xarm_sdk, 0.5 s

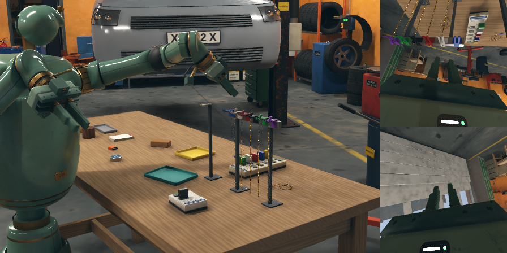R 513 -334 356, 81 -16 -57, 21 98 1, 20. L 657 263 345, 51 43 -75, -64 77 0, 20. Base. Camera 1199 -1178 595, -42 88 -23, 90 43 -2
right.set_servo_cartesian([513.3, -333.8, 356.4, 178.8, 55.2, 167.1])
right.set_gripper_position(158)
left.set_servo_cartesian([657.0, 263.3, 345.3, 179.7, 41.5, -140.3])
left.set_gripper_position(158)
base.move(0.0, 0.0, 0.0)

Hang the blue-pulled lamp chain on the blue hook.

right.set_servo_cartesian([513.5, -334.3, 356.1, 178.9, 55.2, 167.1])
left.set_servo_cartesian([653.2, 268.6, 347.1, 179.1, 41.0, -141.2])
